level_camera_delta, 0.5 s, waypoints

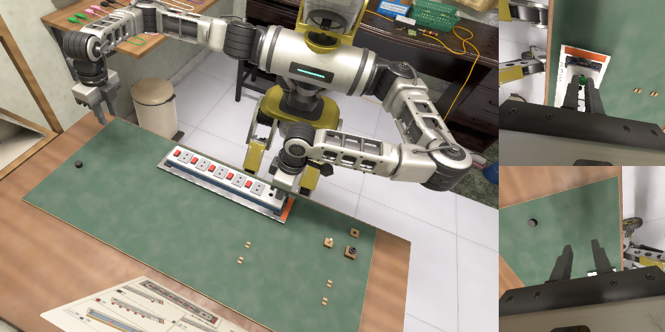R -335 596 620, 0 100 0, 41 0 91, 32. L 155 648 432, 0 100 0, -41 0 -91, 11. Base. Camera 728, 8 78 62, 99 -11 0

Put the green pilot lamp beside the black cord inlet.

R500500500 L501508500500500500489 B500500500
